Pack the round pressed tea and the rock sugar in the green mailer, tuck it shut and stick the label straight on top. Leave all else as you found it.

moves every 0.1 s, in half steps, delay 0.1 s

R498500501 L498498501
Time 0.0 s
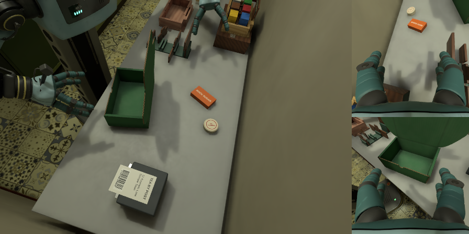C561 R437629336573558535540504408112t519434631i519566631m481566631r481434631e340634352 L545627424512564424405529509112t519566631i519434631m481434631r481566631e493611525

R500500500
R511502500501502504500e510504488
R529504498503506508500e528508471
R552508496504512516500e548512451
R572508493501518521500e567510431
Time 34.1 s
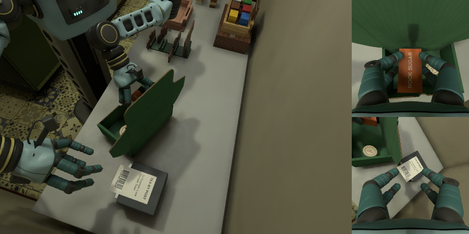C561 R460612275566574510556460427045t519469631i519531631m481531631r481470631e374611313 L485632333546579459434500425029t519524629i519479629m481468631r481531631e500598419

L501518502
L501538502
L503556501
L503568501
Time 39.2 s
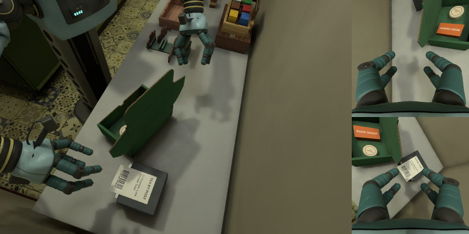C561 R459612275566574510556460427045t519469631i519531631m481531631r481470631e373611313 L524612362510574434414540531060t519538631i519462631m481462631r481538631e525589473

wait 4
L499500503
hold
hold
R503502508t500505500i500495500m500495500r500505500 L497504497t500495500i500505500m500505500r500495500
R507508512 L493510492501502497500
R512518521t500505500i500495500m500495500r500505500 L488518483t500495500i500505500m500505500r500495500
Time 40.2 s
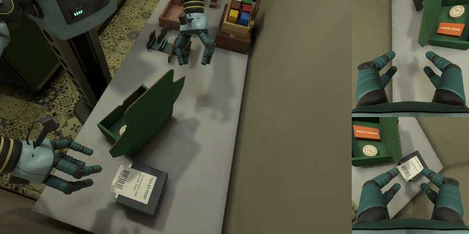C561 R460613275566574510556460427041t519472631i519529631m481529631r481472631e373611313 L524613362510574434414540531056t519536631i519464631m481464631r481536631e525590473

R518526527t500505500i500494500m500495500r500505500 L483526476501502497500t500495500i500505500m500505500r500495500
R523532534t500505500i500494500m500495500r500505500 L478530470499502498500t500495500i500505500m500505500r500495500
R524532538t500505500i500494500m500495500r500505500 L475532466499502498500t500495500i500505500m500505500r500495500
R524528538t500505500i500494500m500495500r500505500 L475528466t500495500i500505500m500505500r500495500
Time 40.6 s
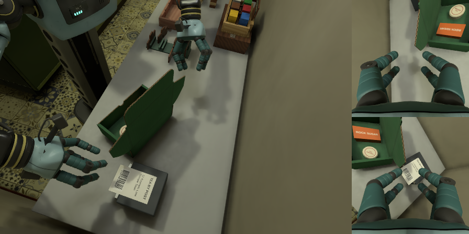C561 R463617279566574510556460427028t519478631i519522631m481523631r481477631e373614314 L521617358510574434415541533044t519530631i519469631m481469631r481531631e524591468

R524522536t500505500i500494500m500495500r500505500 L475522471t500495500i500505500m500505500r500495500
R518514527t500505500i500494500m500495500r500505500 L479516478t500494500i500505500m500505500r500495500
R512510521t500505500i500494500m500495500r500505500 L486510486t500494500i500505500m500505500r500495500
R507504512t500505500i500494500m500495500r500505500 Lt500494500i500505500m500505500r500495500
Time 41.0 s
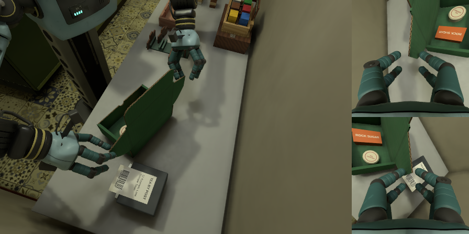C561 R466621284566574510556460427015t519484631i519515631m481517631r481483631e373615315 L517621353510574434415541533032t519523631i519475631m481475631r481525631e524592464

Rt500505500i500494500m500495500r500505500 L496502499t500494500i500505500m500505500r500495500
Rt500505500i500494500m500495500r500505500 Lt500494500i500505500m500505500r500495500
R499498504t500505500i500494500m500495500r500505500 Lt500494500i500505500m500505500r500495500
Rt500505500i500499500m500495500r500505500 Lt500494500i500505500m500505500r500495500
